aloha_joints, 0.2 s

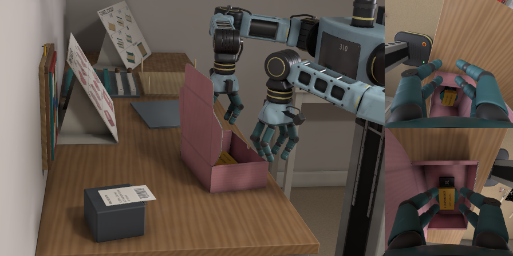R joints 96 23 -93 96 -85 89 73, 454 -35 141, 1 0 -100, -100 0 -1, 37, tips 19 -25 131, 19 27 131, -19 27 131, -19 -27 131. L joints 74 60 -67 117 -93 101 65, 422 233 142, 0 0 -100, 98 18 0, 24, tips 19 20 131, 19 -20 131, -19 -20 131, -19 20 131. Torso joints 668. Base. Camera 1061 1380 661, -33 -88 -34, -94 33 6
[1.297, 1.052, -1.175, 2.051, -1.624, 1.769, 1.143, 0.21, 0.019, 0.020, 0.131, 0.019, -0.020, 0.131, -0.019, -0.020, 0.131, -0.019, 0.020, 0.131, 1.681, 0.407, -1.616, 1.679, -1.478, 1.551, 1.269, 0.33, 0.019, -0.025, 0.131, 0.019, 0.027, 0.131, -0.019, 0.027, 0.131, -0.019, -0.027, 0.131, 0.668, 0.000, 0.000, 0.000]

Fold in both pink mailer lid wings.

[1.307, 1.033, -1.170, 2.020, -1.614, 1.778, 1.124, 0.22, 0.019, 0.020, 0.132, 0.019, -0.020, 0.131, -0.019, -0.020, 0.130, -0.019, 0.020, 0.132, 1.735, 0.537, -1.575, 1.752, -1.420, 1.624, 1.218, 0.27, 0.019, -0.020, 0.130, 0.019, 0.018, 0.129, -0.019, 0.018, 0.129, -0.019, -0.018, 0.129, 0.668, 0.000, 0.000, 0.001]
